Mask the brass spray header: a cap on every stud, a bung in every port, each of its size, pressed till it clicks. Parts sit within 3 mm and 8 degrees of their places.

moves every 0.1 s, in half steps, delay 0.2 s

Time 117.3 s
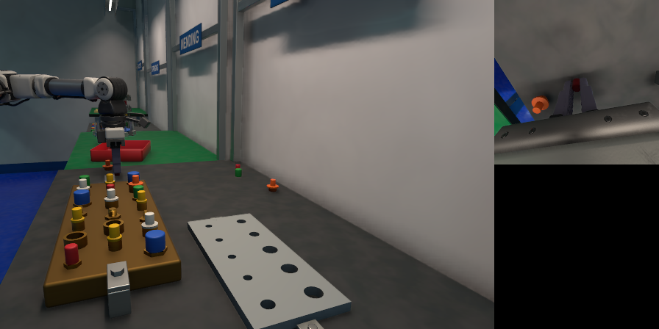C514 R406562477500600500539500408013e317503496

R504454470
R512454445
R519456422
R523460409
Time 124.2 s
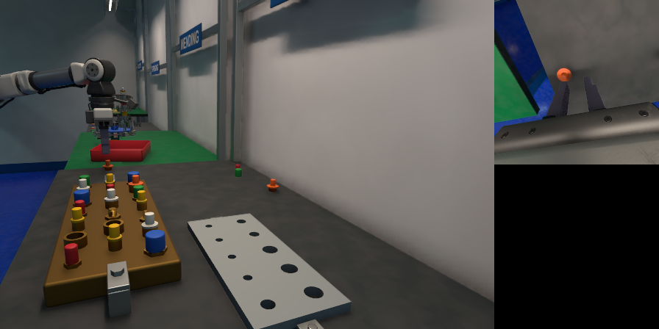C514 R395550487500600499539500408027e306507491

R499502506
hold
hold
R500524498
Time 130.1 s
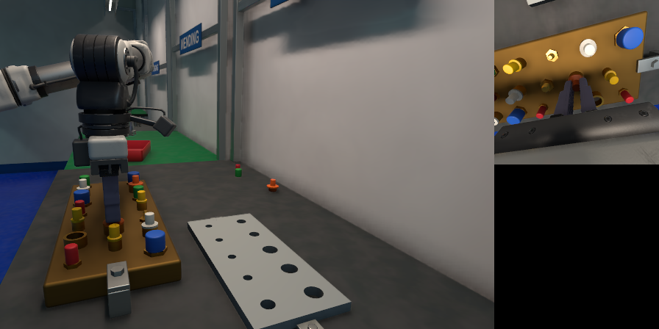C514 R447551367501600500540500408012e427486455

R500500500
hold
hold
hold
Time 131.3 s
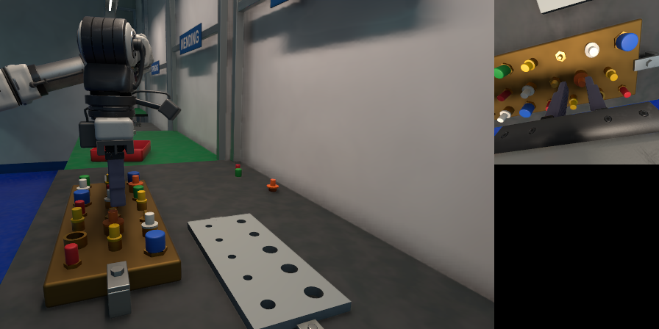C514 R448545369500600500540500408030e425484457

R540492600
R540496600
R540500600
R540502600
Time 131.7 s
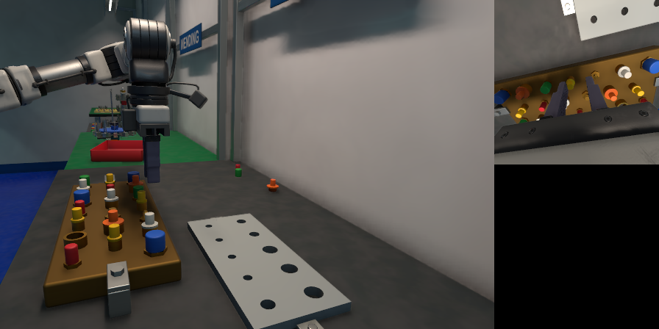C514 R456541389500600500540500408032e416485470

R540504599
R540504599
R540506600
R540508600
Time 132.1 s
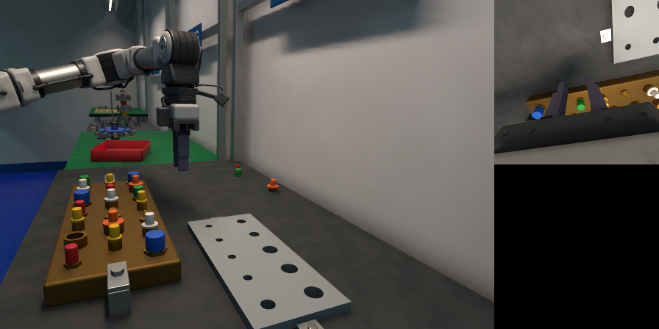C514 R466542414499600499539500408032e407488480

R540510600
R540512599
R539512598
R538514600
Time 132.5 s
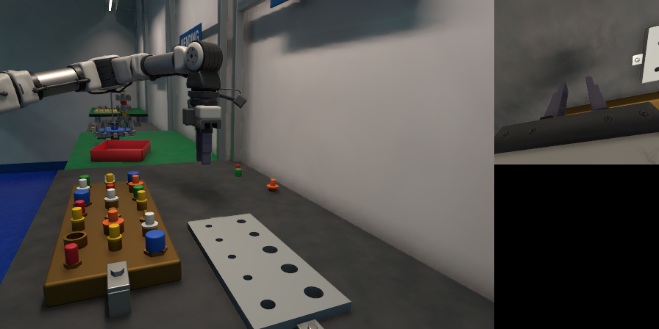C514 R475543436499600499539500408032e401491486

R540516599500500498500
R540518599
R540518599
R539520594
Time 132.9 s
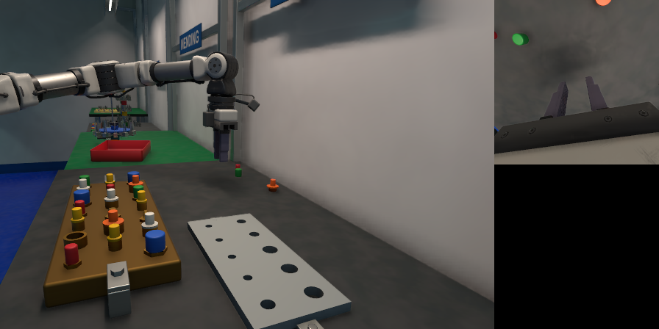C514 R482546455499600499539500408032e399495488

R535524585502500498500
R530522572
R522518552
R515516534
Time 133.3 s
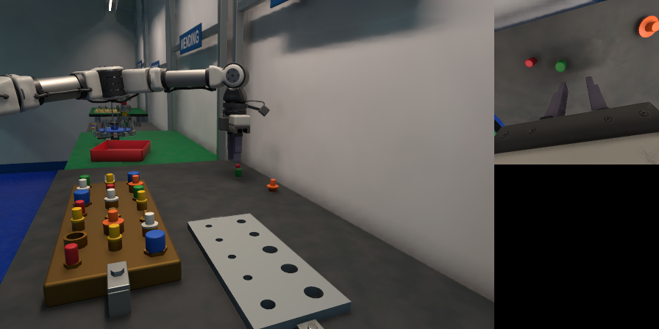C514 R491551478500600500539500408032e401498487

R507510516
R503502505
hold
hold
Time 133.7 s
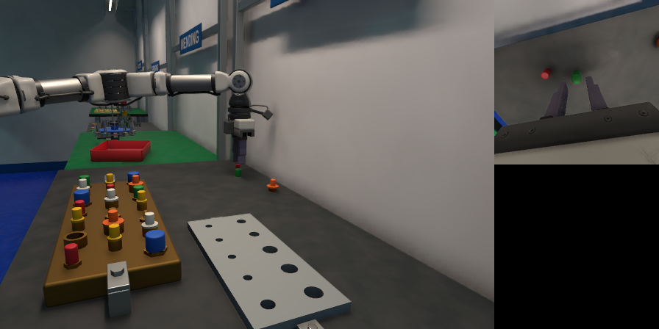C514 R494554484500600500539500408032e404500486

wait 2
R498524500
R498544500
R498540500
R500522500500500500468
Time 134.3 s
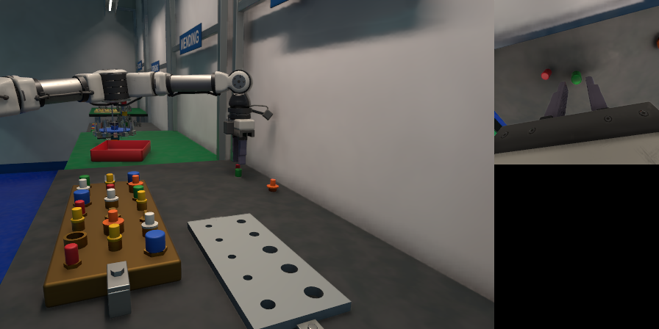C514 R494556484500600500539500408032e403501486

R500508500
R500504500
hold
hold
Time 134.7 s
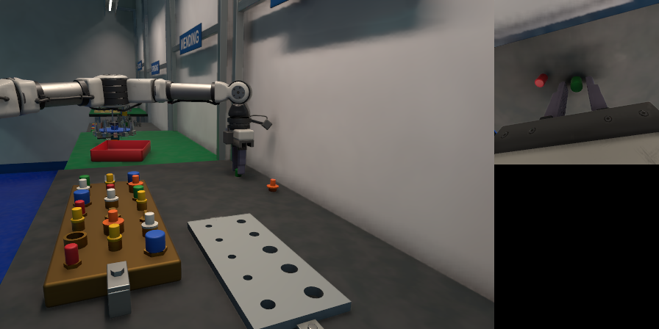C514 R494561484500600500539500408032e403504486

hold
hold
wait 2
R500480500
R497462495
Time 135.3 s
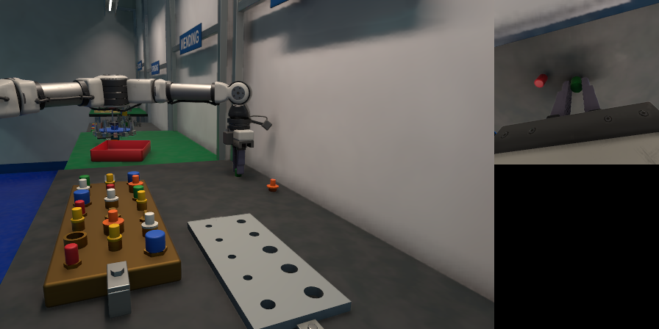C514 R494562484500600500539500408019e403504486

R487454475
R474458450
R466462429
R460464420
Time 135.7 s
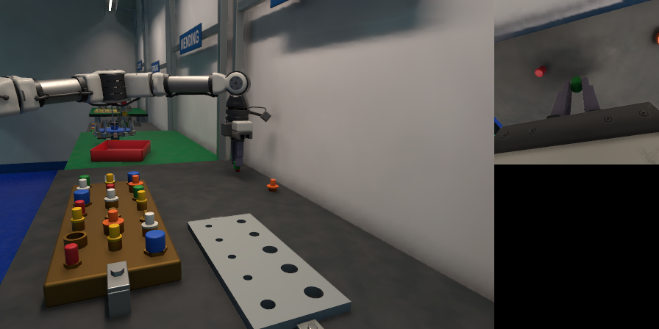C514 R492554480500600500539500408019e402501487

R457468415
R455472411
R455476411
R455478411
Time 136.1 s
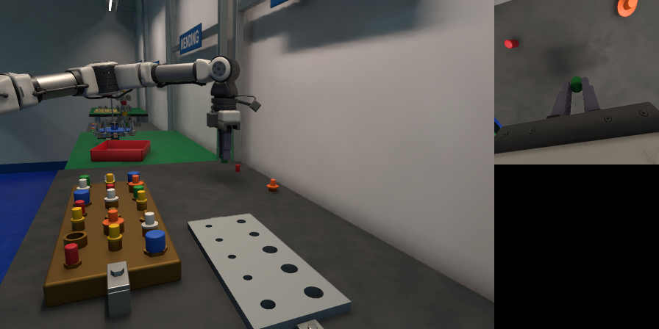C514 R483547463501600501539500408019e397496489

R455480411
R456482409
R454484408
R454488408
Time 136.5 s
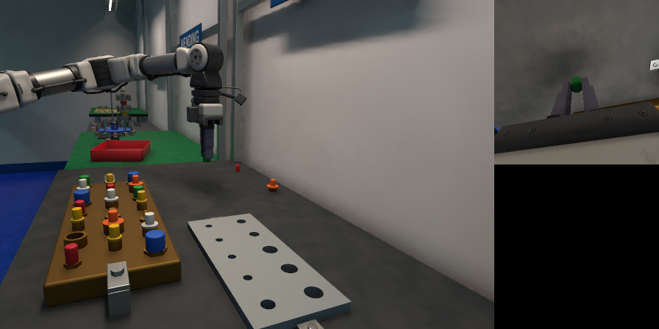C514 R473542443501600501539500408019e395492489

R456490409
R456492409
R454494408
R454496408
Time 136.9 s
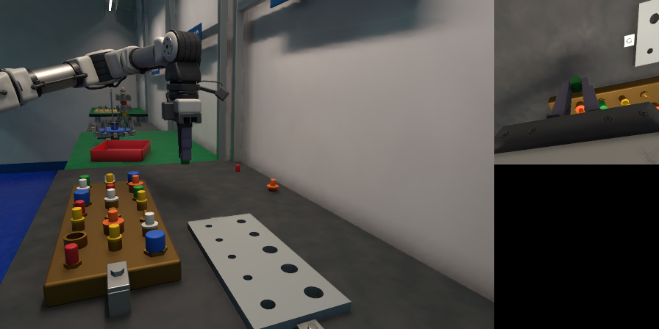C514 R465540426501600501539500408019e398488487

R456500409
R455504411500500502500
R455510411
R455516411
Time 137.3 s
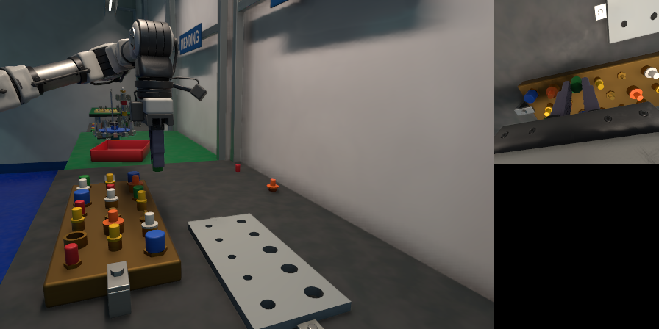C514 R454539403501600501539500408019e404484481

R461522422
R469524436
R477524456
R485522472
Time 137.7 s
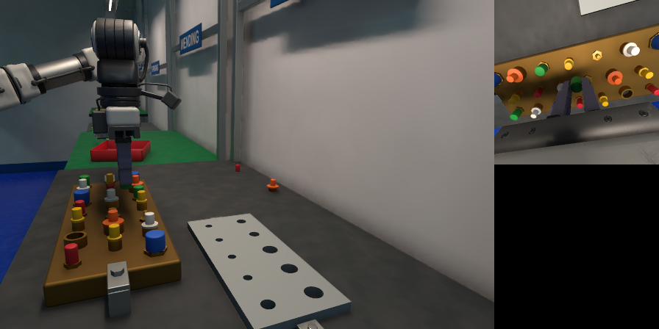C514 R445542387500600501540501408019e414482471

R495512487
R499504496
hold
hold
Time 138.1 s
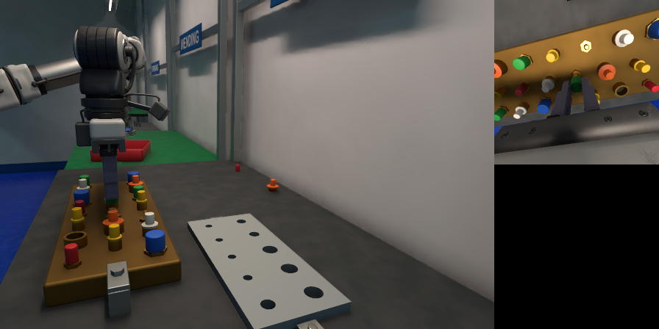C514 R442546380500600500540500408019e418483467

R500510502
R500518502
R500522500
R500524498
R500524500
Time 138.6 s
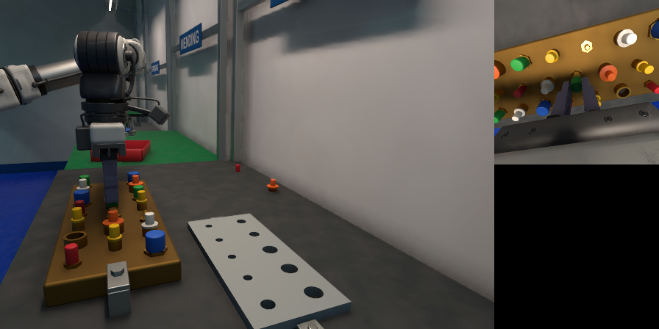C514 R442548380500600500539500408019e418484467

R500522500
R500520500
R500526500
R500528500500500502500
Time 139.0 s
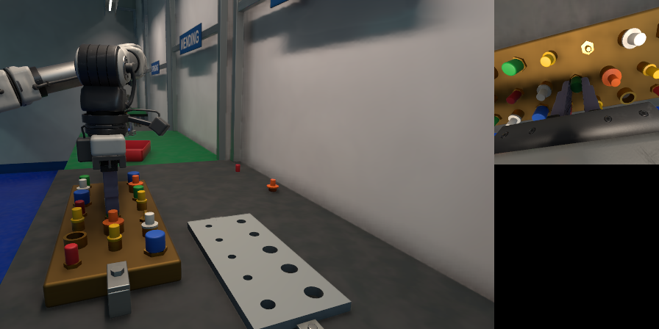C514 R442553380500600500539500408019e419486467

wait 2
R500514500500500502513
R500502500
R500500500
R500498500
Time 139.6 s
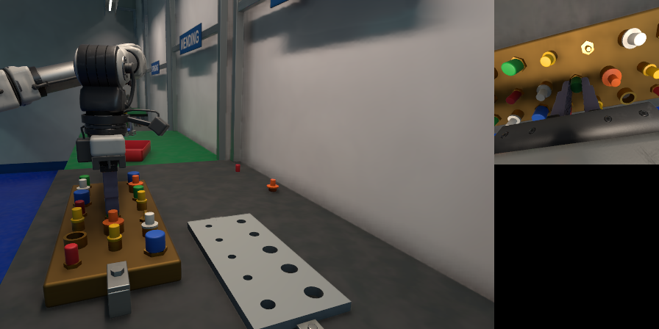C514 R442553380501600500539500408019e419486467

hold
hold
hold
hold
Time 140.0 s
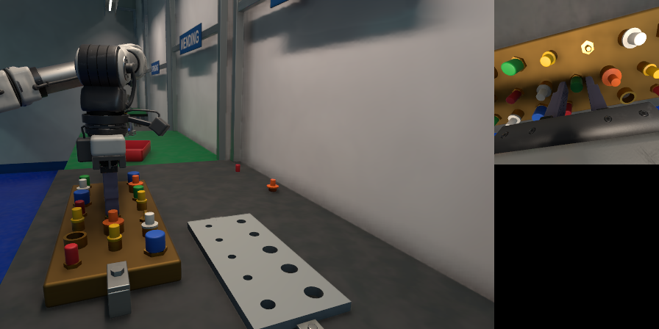C514 R442553380500600500539500408032e419486467

R500480500
R501462504500500500495
R512458531
R526464561500498500500
R538474584
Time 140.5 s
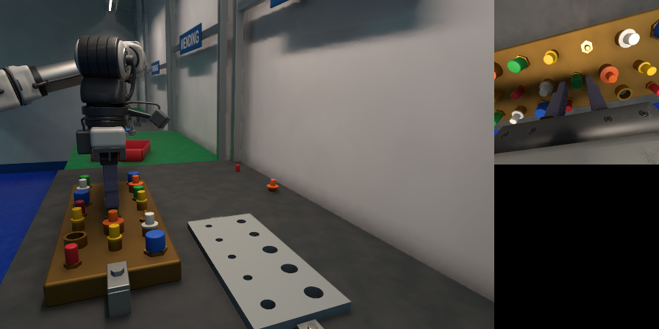C514 R442548380500600500540500408032e418484468

R541482595500498500500e446500550
R544488599
R544492601
R544498601502498500500
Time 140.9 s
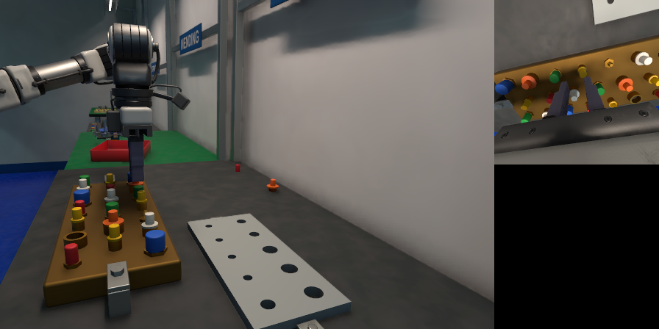C514 R449542397500600499541500409027e408484478

R544502601502496500500
R544504601
R544506601500498498500
R544508601
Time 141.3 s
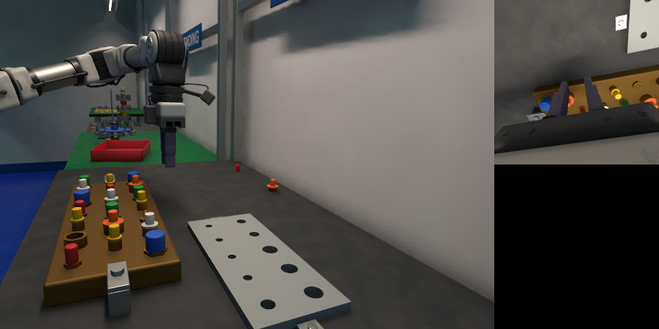C514 R459541419499600500542500409027e398487486

R544508601
R544510601502498500500
R544512601502496500500
R544512599500496498500
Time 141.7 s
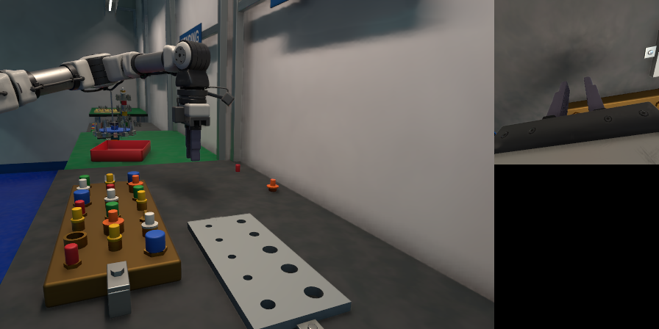C514 R468543441500600499543500410027e392491491

R544514599
R544516599
R544518599502498500500
R544520599
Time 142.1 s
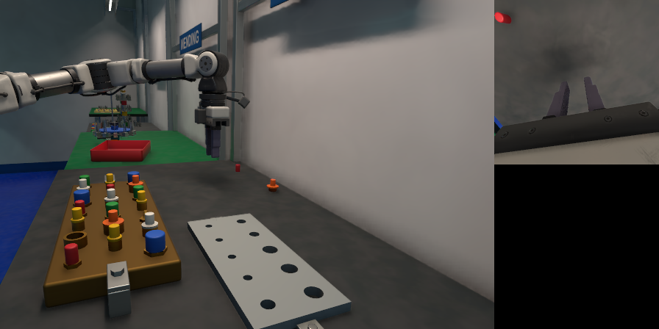C514 R478545464500600499545499411027e392494492

R543522597500498498500
R541522586500498498500
R534522573502498498500
R526520552502498498500
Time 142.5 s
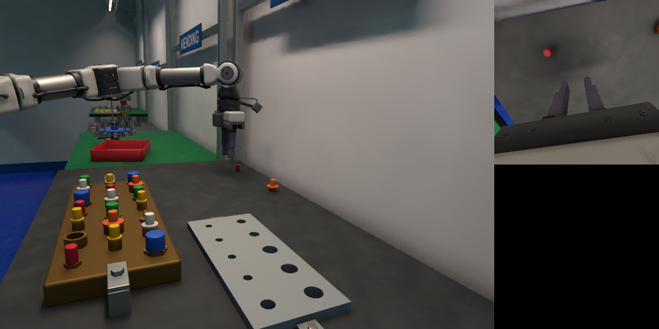C514 R487550486500600499546500411027e397498489

R517514534
R511508517
hold
hold
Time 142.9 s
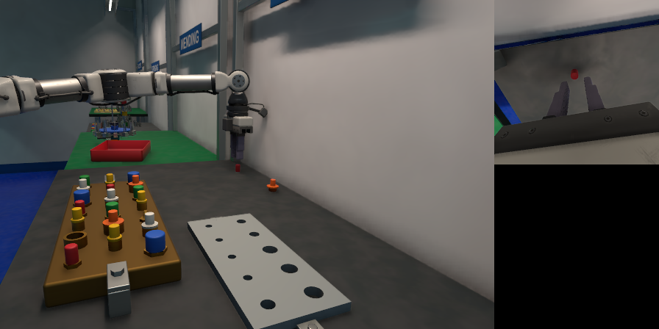C514 R493554498500600500547500412027e403501486

hold
hold
hold
R500522500
R500542500
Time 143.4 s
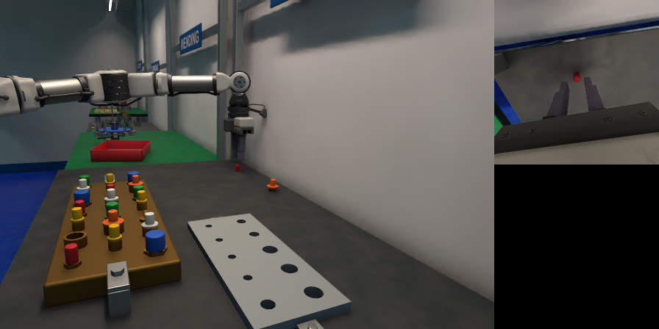C514 R493554499500600500547500412027e403501486

R500540500
R500522500500500500473
R500508500
hold
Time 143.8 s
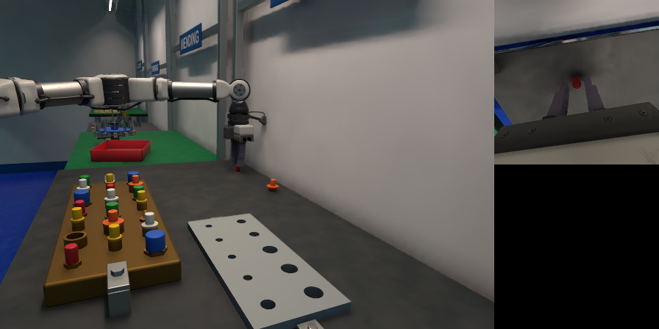C514 R493560499500600500547500412027e403504486

hold
hold
hold
hold
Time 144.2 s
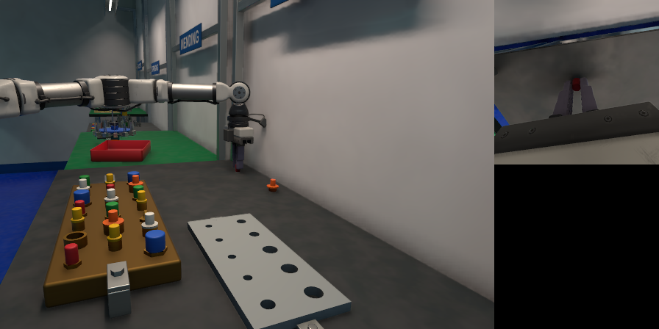C514 R493562499500600500547500412014e403504486

hold
R500482498
R499462494
R490454469
R479460443500502502500
R474464419
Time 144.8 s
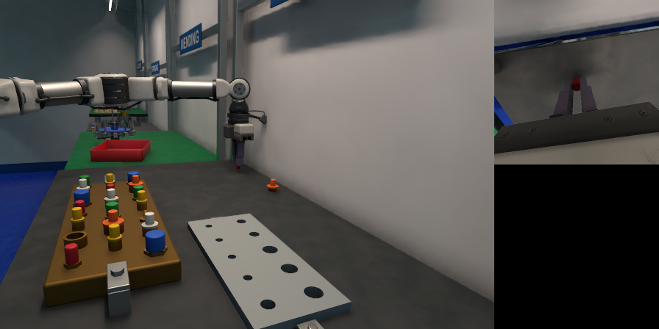C514 R493558498500600500547500412014e403502486

R473468406500502500500
R470472400
R468476399498502502500
R469480397498502502500
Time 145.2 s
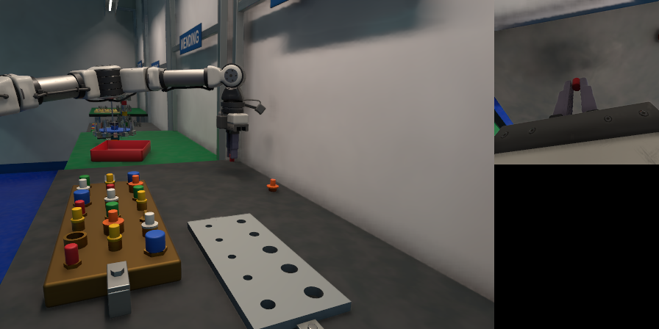C514 R488550482500600501546501411014e398497489

R469482397
R469484395498502502500
R469486395498504502500
R469490397
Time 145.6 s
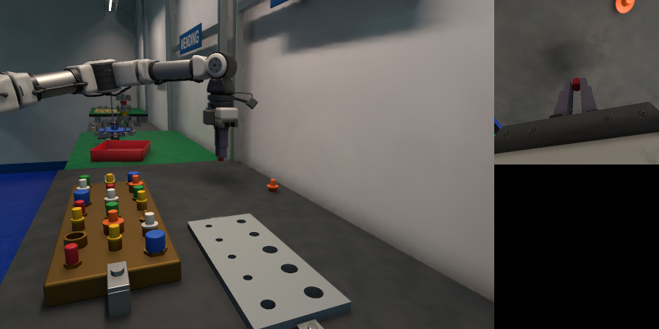C514 R481545460500600501545500411014e396493489

R469490397500502500500
R469492397500502500500
R469494395
R469496397498502502500
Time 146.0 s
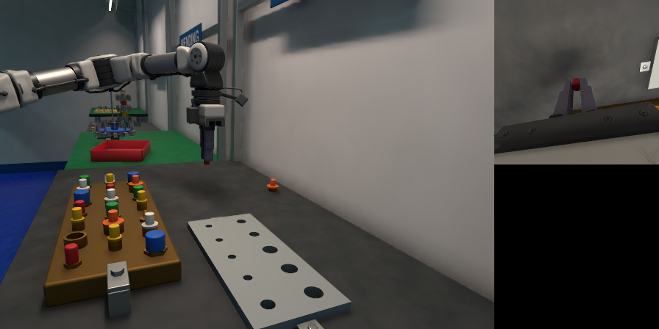C514 R474542437500600500543500410014e399490487

R469496397
R469500397500502500500
R469502397500504500500
R469506397
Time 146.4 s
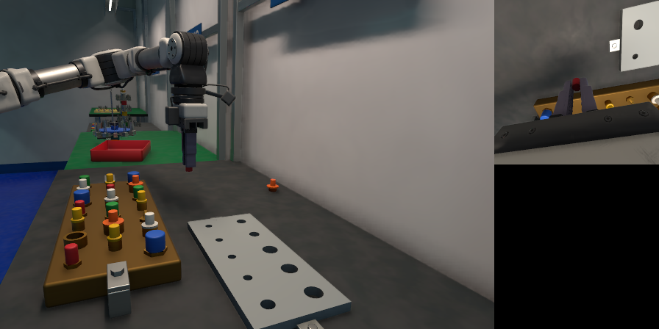C514 R467541414500600500542500409014e406488481

R470510400
R472514408500502500500
R475516423
R483516445
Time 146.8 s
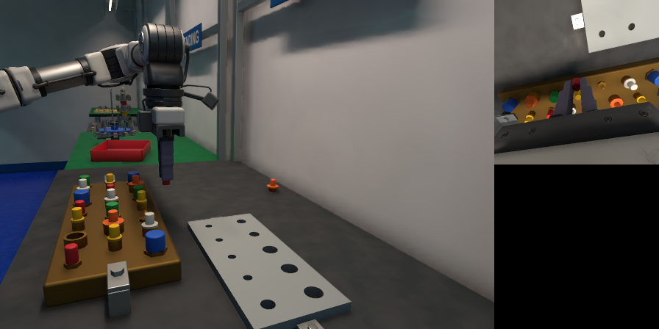C514 R461542392500600500541500409014e416486471

R491514465
R495510483
hold
hold
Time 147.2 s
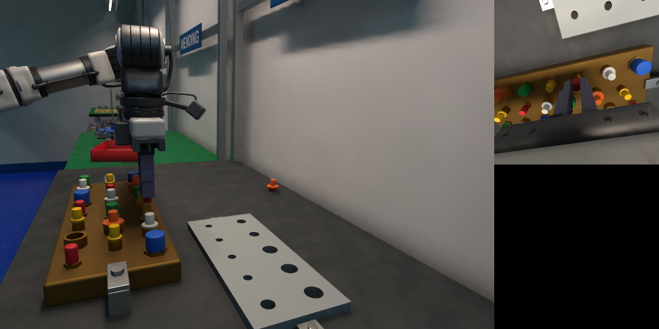C514 R457546379500600501540500408014e422486463

hold
R500508500
R500518500
R500524500
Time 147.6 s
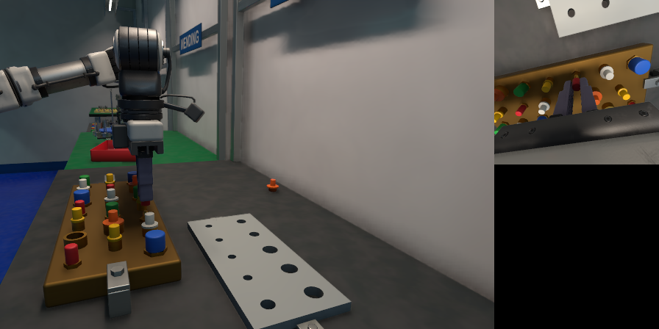C514 R457547378500600500540500408014e423486462

R500524500
R500524500
R500524500
R500522500
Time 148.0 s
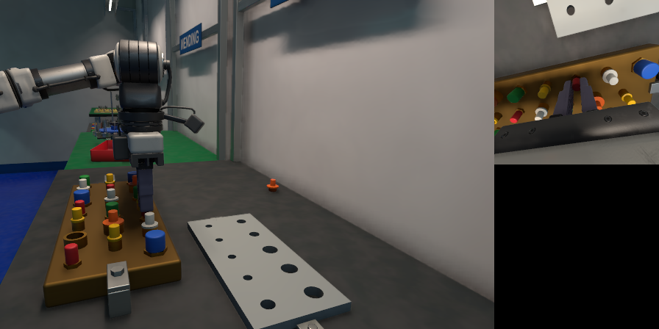C514 R456552378500600500540500408014e423488462

R500528500
R500530500
hold
hold
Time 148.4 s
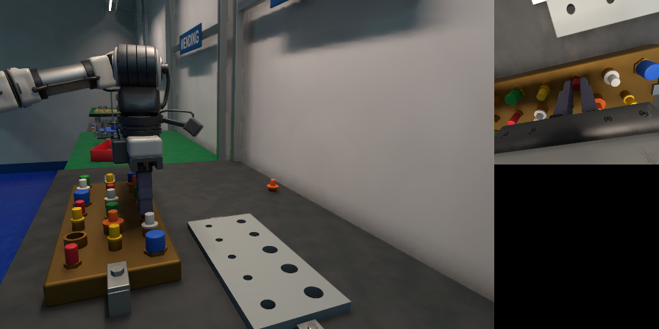C514 R456552378501600500540500408014e423489462

R500514500499502504513
R500502500
R500500500
hold
hold
